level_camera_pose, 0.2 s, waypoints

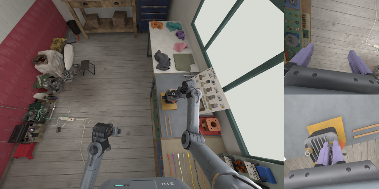R 322 783 324, 0 100 0, -6 0 -100, 12. L -203 720 26, 0 100 0, -100 0 -3, 94. Base. Head -2 66. Camera 1008, 0 92 40, 100 0 0
R580696331500600500494500400012 L449680257500600500400500497094 B500500500 E500500

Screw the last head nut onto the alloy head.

R580696331500600500449500414000
